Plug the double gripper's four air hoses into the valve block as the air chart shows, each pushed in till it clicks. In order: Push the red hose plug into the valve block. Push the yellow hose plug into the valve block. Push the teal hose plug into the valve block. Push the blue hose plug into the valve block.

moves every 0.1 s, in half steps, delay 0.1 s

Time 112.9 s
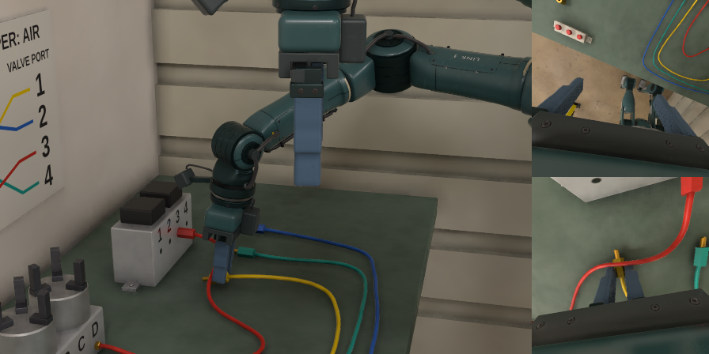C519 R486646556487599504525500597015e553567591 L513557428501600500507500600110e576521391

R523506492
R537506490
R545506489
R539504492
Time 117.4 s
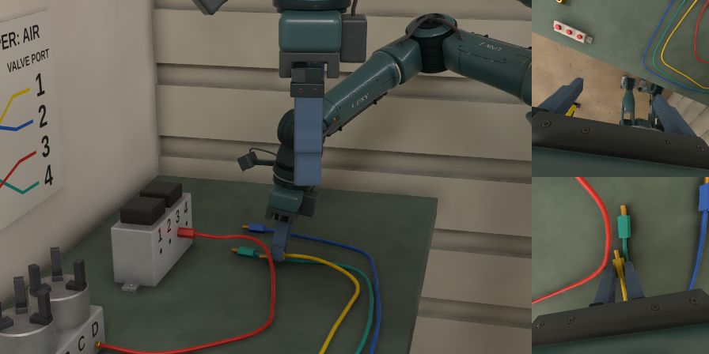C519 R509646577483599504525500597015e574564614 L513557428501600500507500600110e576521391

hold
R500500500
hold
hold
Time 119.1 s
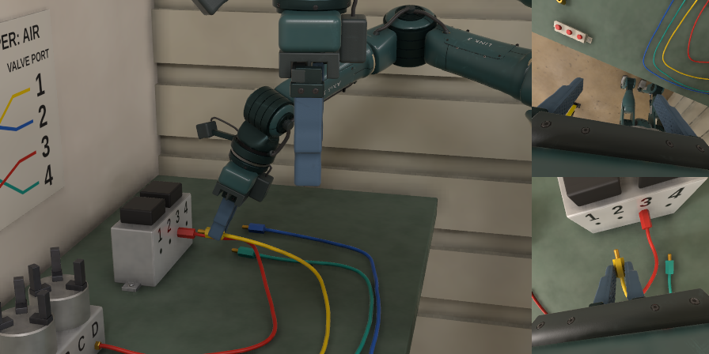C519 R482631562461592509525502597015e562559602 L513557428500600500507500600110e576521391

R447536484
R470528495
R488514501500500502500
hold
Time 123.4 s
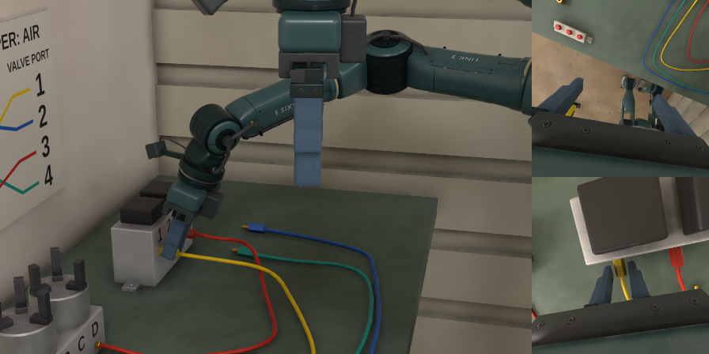C519 R466638561466594507526502597028e551566587 L513557428501600500507500600110e576521391

hold
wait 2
R514480499
R532464505500500498504
R556462524500504498500
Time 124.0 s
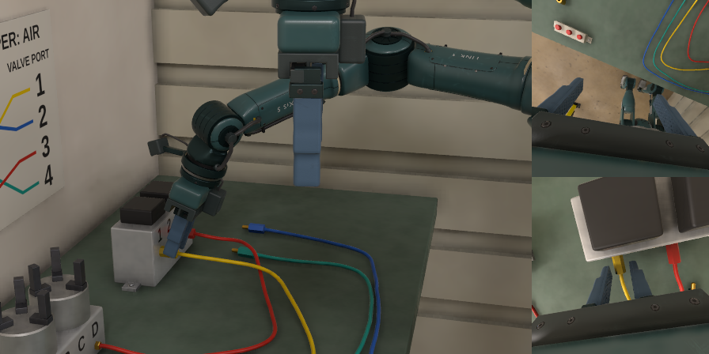C519 R468635561466594507526502597029e551565588 L513557428501600500507500600110e576521391

R578476546500508498500
R588488559502510500500
R590498564502512500500
R592506564500512498500
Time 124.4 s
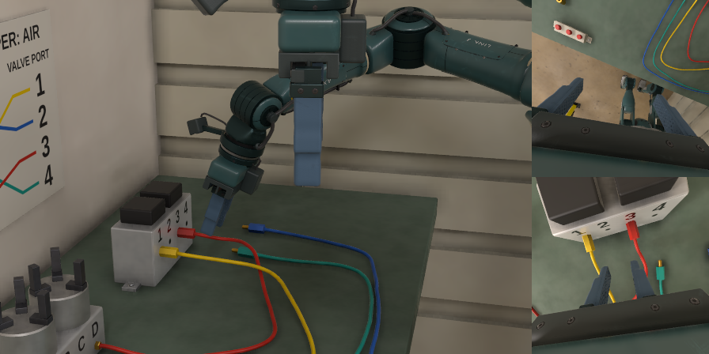C519 R484630571467594510531501595032e562559601 L513557428501600500507500600110e576521391

R588512561500512496500
R566516545502510498500
R539516526e530500521
R519512512500502498500
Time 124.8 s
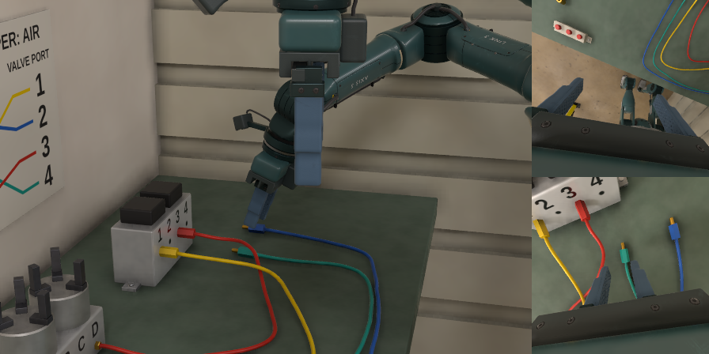C519 R500632582468594513538500593032e576559614 L513557428501600500507500600110e576521391

hold
hold
hold
R494512499
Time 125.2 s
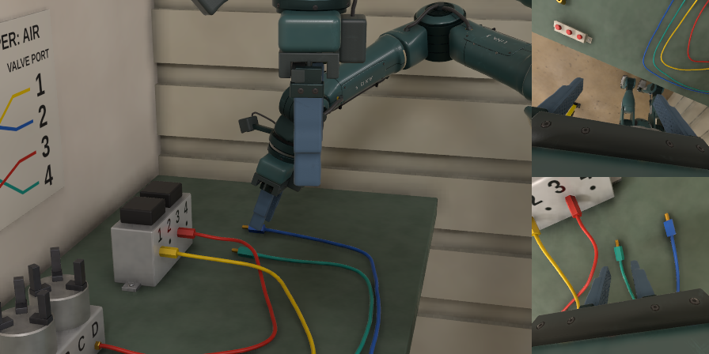C519 R501633583469594513539500592032e578559615 L513557428501600500507500600110e576521391

R490524501500502500500
R485540505
R483548506500504502500
R483548506
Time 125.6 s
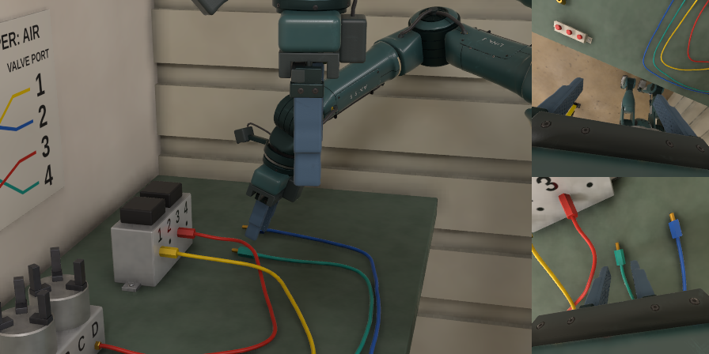C519 R499639583469594513540500592032e575561614 L513557428500600500507500600110e576521391

R485542505
R489530505
R494520501
R496508502
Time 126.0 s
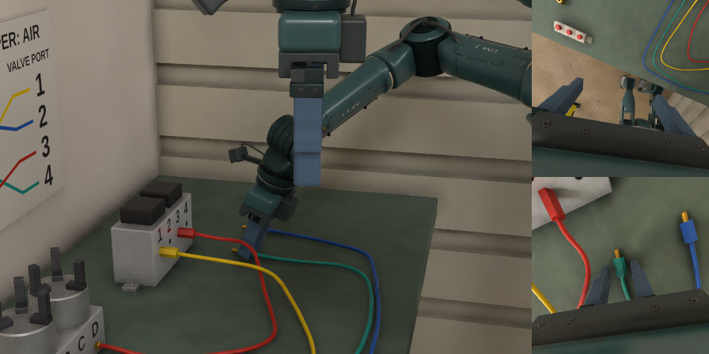C519 R496647584469594514541500591032e572565612 L513557428501600500507500600110e576521391

hold
hold
R500500498500500500468
hold
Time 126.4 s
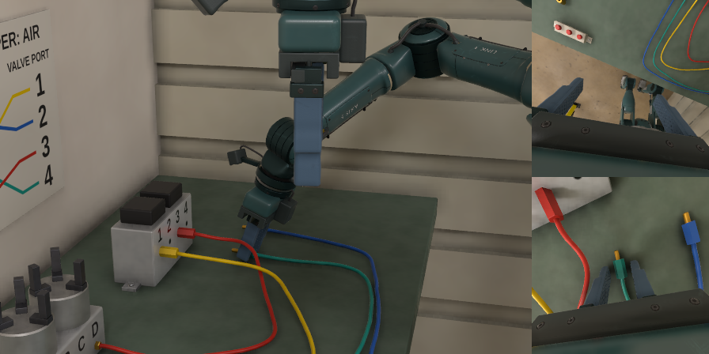C519 R496648584468594514541500591032e572565612 L513557428501600500507500600110e576521391

hold
hold
hold
hold
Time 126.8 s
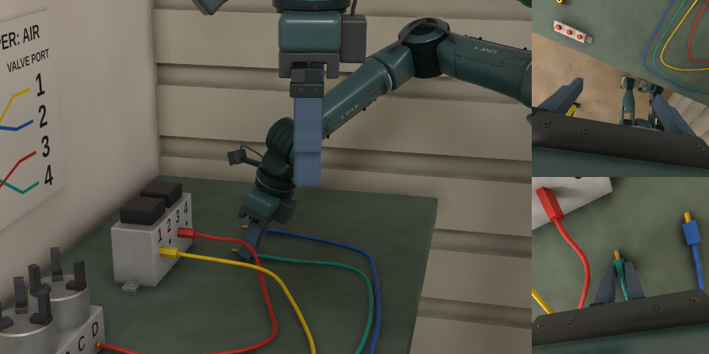C519 R496648584468594514541500591015e571565612 L513557428501600500507500600110e576521391

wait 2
R498484502500498500500
R494468503500496500500
R475456505500488500500
R457454512502484500500
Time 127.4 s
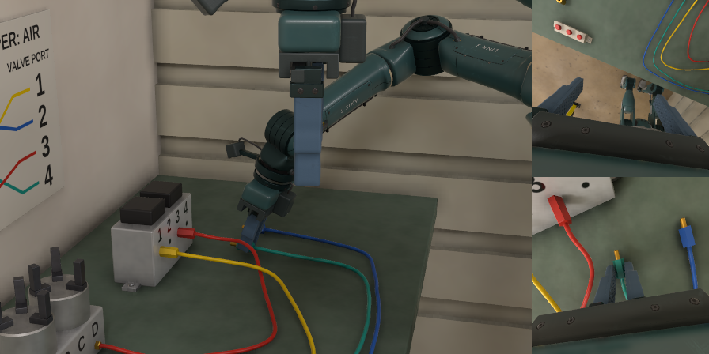C519 R495644585468594513538500592015e572564612 L513557428501600500507500600110e576521391

R440466514500480498500
R434482515500480500500
R446494513
R465498508
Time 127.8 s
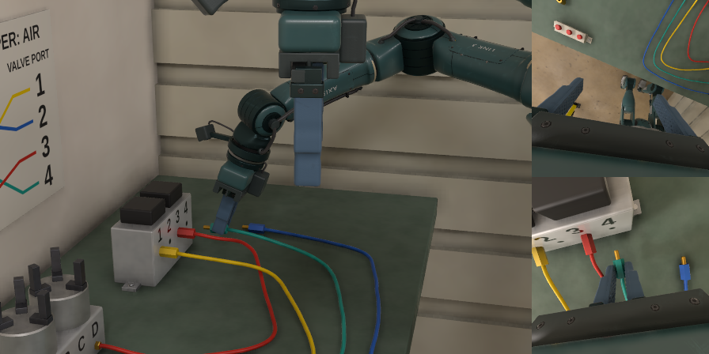C519 R483638588467594509526500597015e568564609 L513557428501600500507500600110e576521391

R485500505502498500500
R496500502
R500498500500500500500
hold
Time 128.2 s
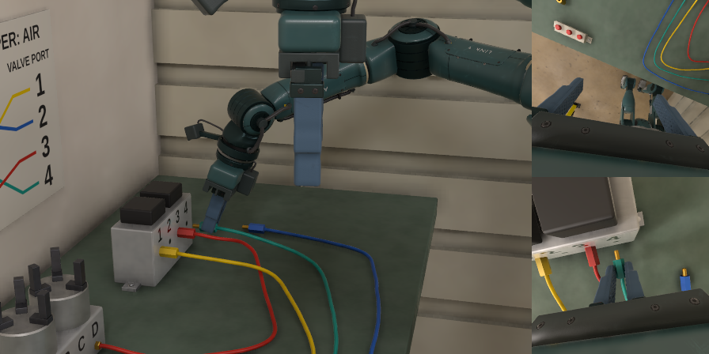C519 R480638588467594509524499597015e566565607 L513557428501600500507500600110e576521391

hold
hold
R495500506e496494496
R489500509
R485500508
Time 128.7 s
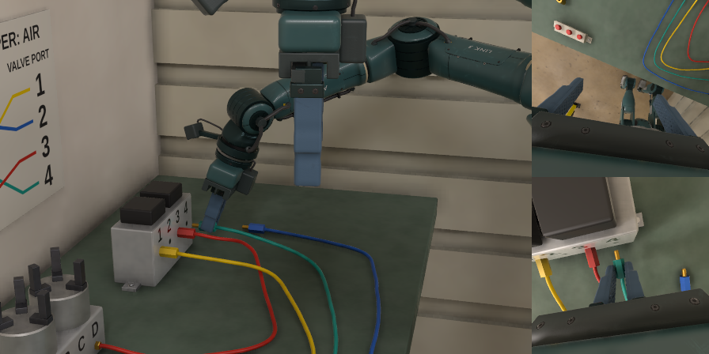C519 R479638589467594509525500597015e565564606 L513557428501600500507500600110e576521391

R483500504
R481500504
R479500504
R475500507
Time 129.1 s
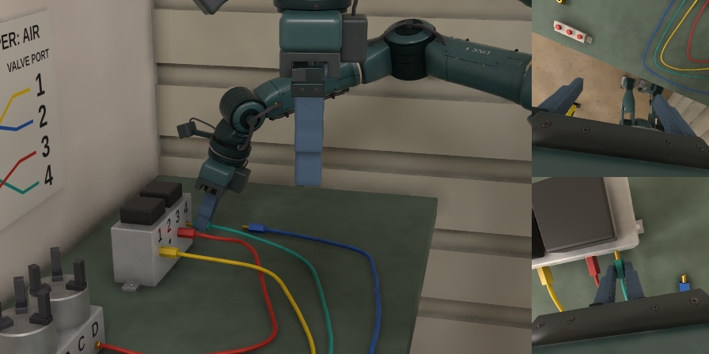C519 R476637590468594509525499597015e563565604 L513557428500600500507500600110e576521391

R471502509
R473502507
R471502509
R475502507
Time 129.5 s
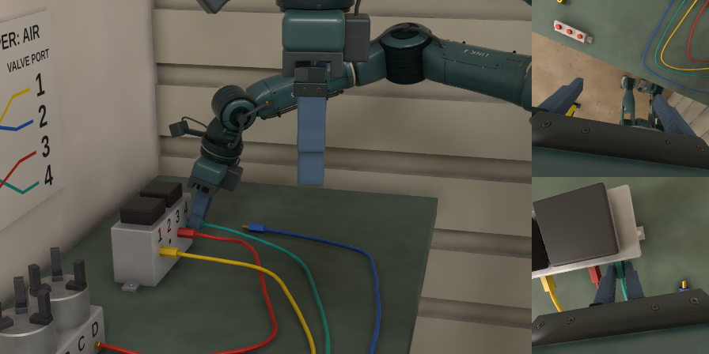C519 R473637591469595508525500597015e561566602 L514557428500600500507500600110e576521391

hold
hold
R487502505
R494502503
R500502502
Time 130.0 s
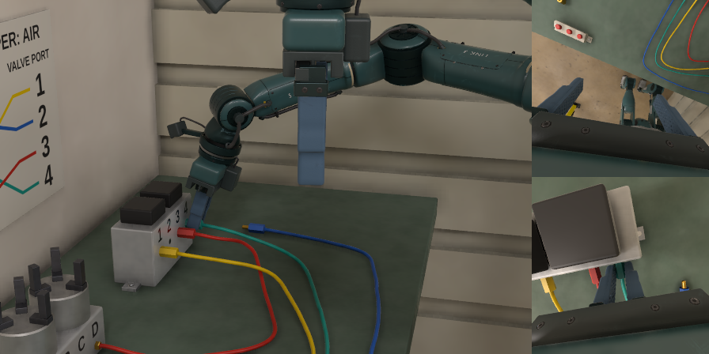C519 R473637591470595508525499597015e560566601 L514557428500600500507500600110e576521391

R504500500
hold
R504500498
hold
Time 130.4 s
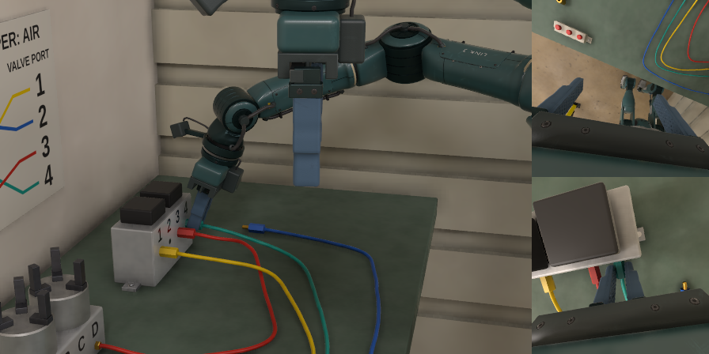C519 R473638591467594509525500597015e562566603 L513557428501600500507500600110e576522391

hold
R500500500500500500500
hold
hold
hold
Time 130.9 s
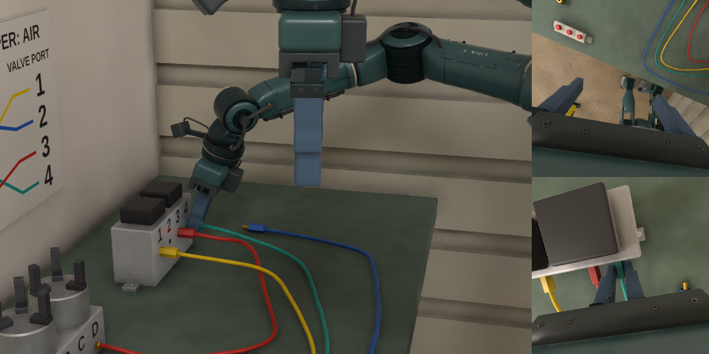C519 R473638591467594509525500597015e562566603 L513557428501600500507500600110e576521391

R502500500500500500513
hold
hold
hold
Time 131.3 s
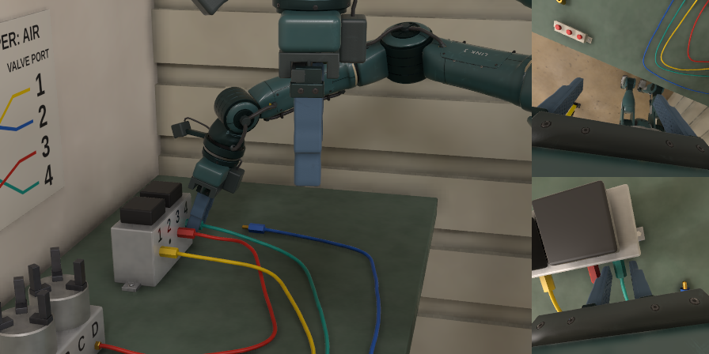C519 R474638591467594509525500597028e562566603 L513557428501600500507500600110e576521391

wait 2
R512482501
R528468505500500500504
R552464522
R570474539500502498500
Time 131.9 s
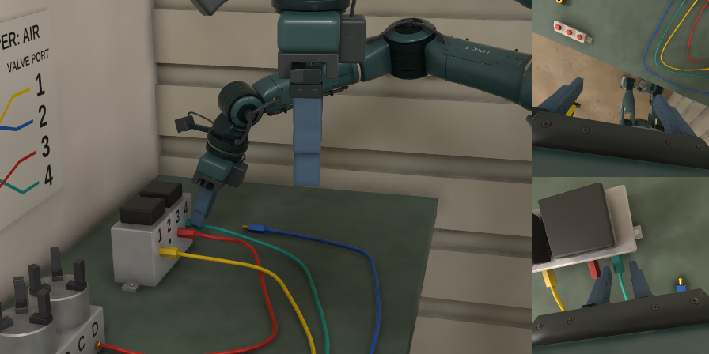C519 R476634591467594509525500597029e564564605 L513557428501600500507500600110e576521391

R581488553500504498500
R583498557500504500500
R582506559498504500500
R577510554
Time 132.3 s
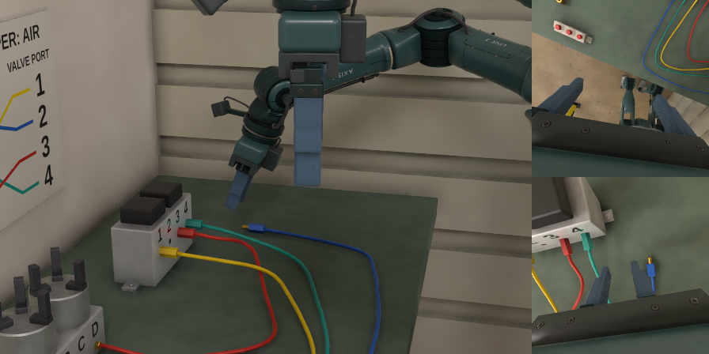C519 R492631601467594510527499596032e580562617 L513557428501600500507500600110e576522391

R558514540500502498500
R536514524500502498500
R517510510
hold
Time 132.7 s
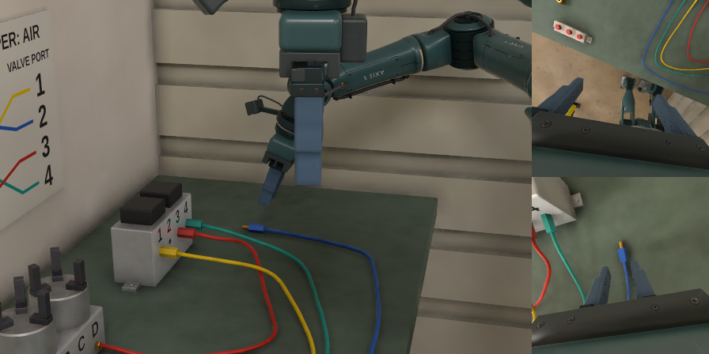C519 R504633609467594510529500596032e592565624 L513557428501600500507500600110e576521391

hold
hold
R494510501
R490524503
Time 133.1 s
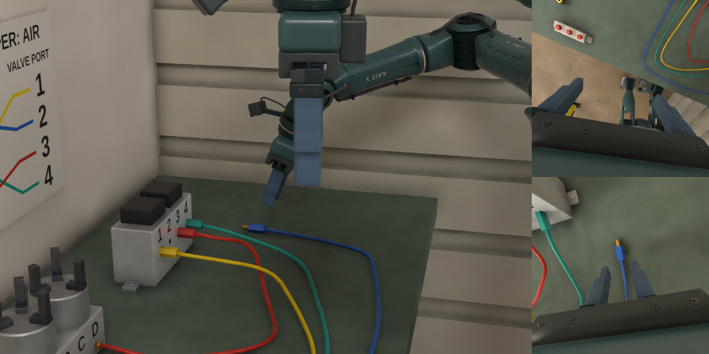C519 R505634609468594510529500596032e593565624 L513557428501600500507500600110e576521391

R486540503e479502492
R483548504502500502500e479506492
R483546504e479510492
R485540505e479510492
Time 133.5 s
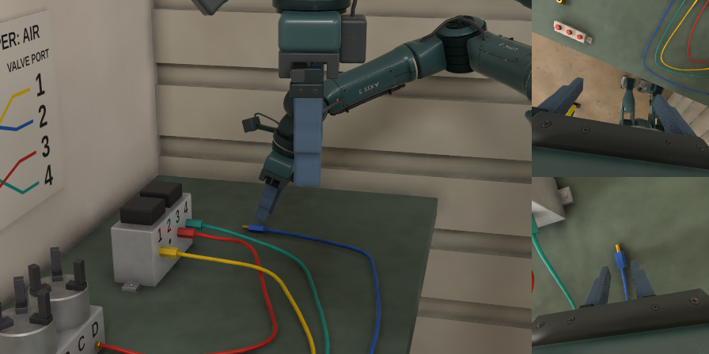C519 R502642610467594510529500596032e589566623 L513557428501600500507500600110e576522391

R488530503
R494518501
R498508500
hold
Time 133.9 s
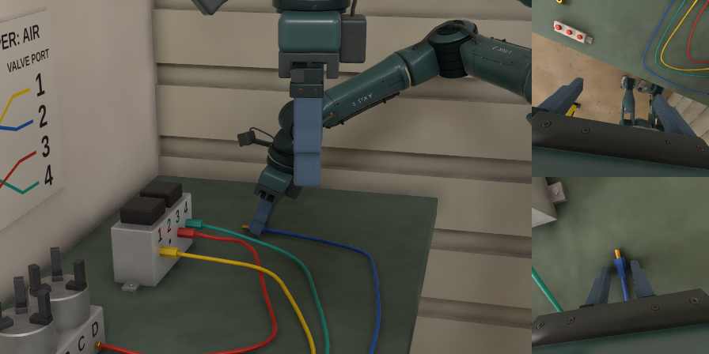C519 R500648611467594510529499596032e586568621 L513557428501600500507500600110e576521391

hold
R500500500498500500468
hold
R500500502
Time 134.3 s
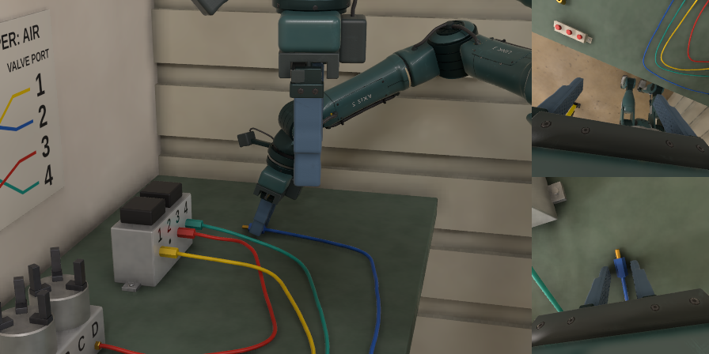C519 R500648611467594510529500596028e586568621 L513557428501600500507500600110e576521391

hold
hold
hold
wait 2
R500480500
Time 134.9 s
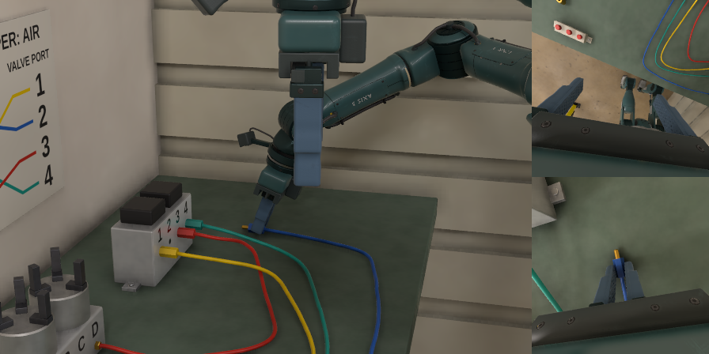C519 R500648611467594510529500596015e586568621 L513557428501600500507500600110e576521391

R500458498
R498430496
R495418489
R482434464502498500500
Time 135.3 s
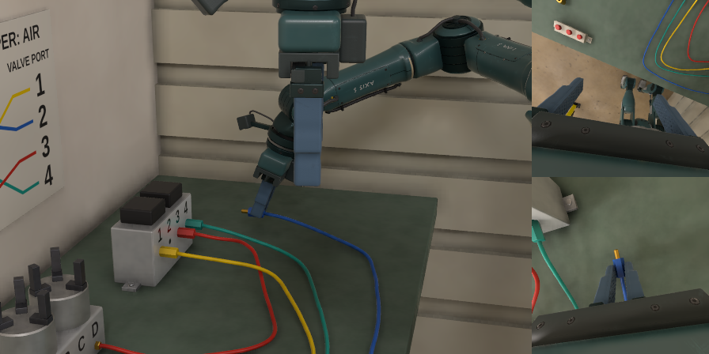C519 R500638610467594510529500596015e588566622 L513557428501600500507500600110e576521391

R467464434e458474476
R458486417
R457496413500498500500
R457500413
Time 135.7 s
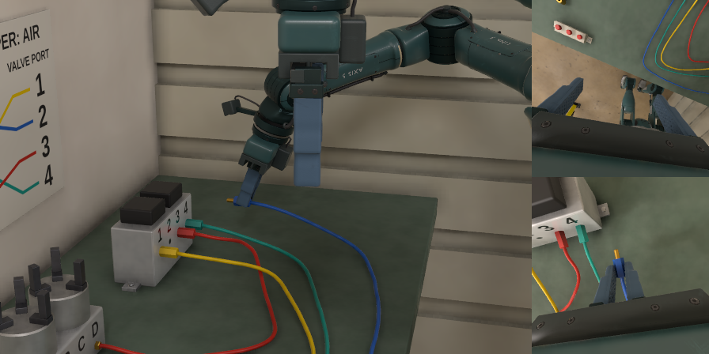C519 R493630597467594510528499596015e581561618 L513557428501600500507500600110e576521391

R457502413500498500500
R457500413500496500500
R457504415
R453516427
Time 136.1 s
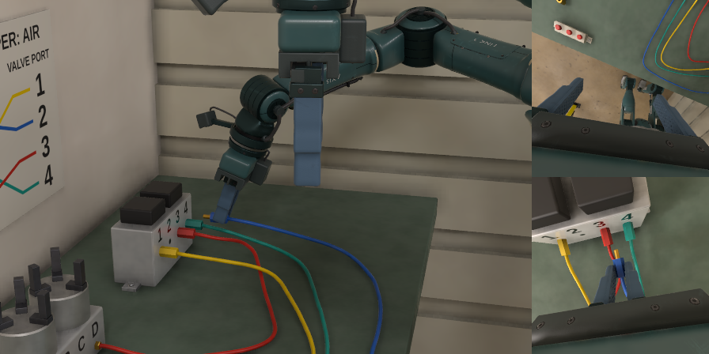C519 R484631579467594510526499597015e568560608 L513557428500600500507500600110e576521391

R452532441e448514442
R463536466e464516458
R479530490e480516478
R490516503e496510496
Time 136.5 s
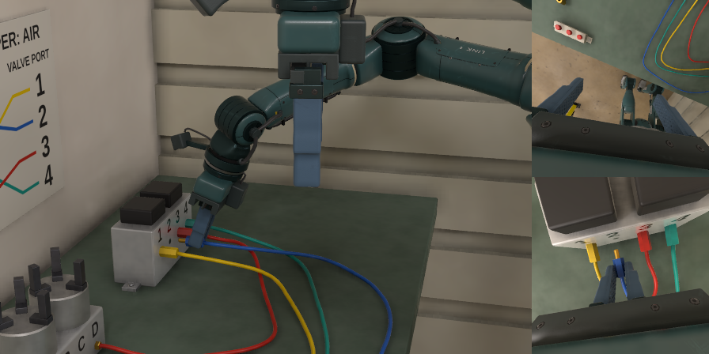C519 R475637568467594510526499597015e557563597 L513557428501600500507500600110e576522391

Re498502498
hold
hold
R496496504
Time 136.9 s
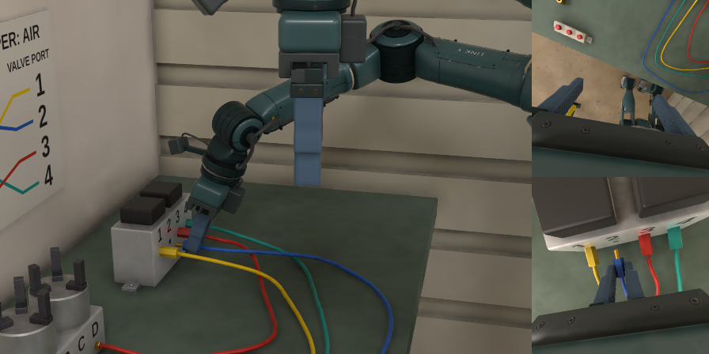C519 R474638569467594509525499597015e557564596 L513557428501600500507500600110e576522391

R491494507
R487496509
R485500507
R481500504
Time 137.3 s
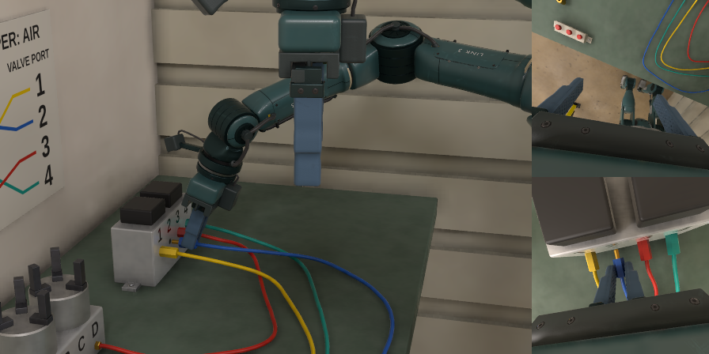C519 R472637570467594509525499597015e556564595 L513557428501600500507500600110e576522391

R479500504
R479500504
R475500505
R473500505
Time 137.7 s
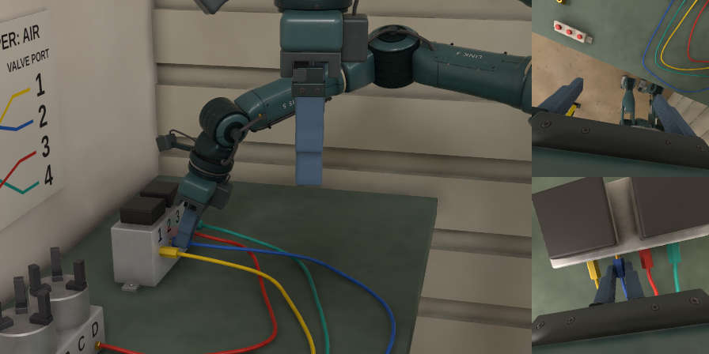C519 R470637571468594509526499597015e554565593 L513557428500600500507500600110e576522391

R471502507
R475502505
hold
hold
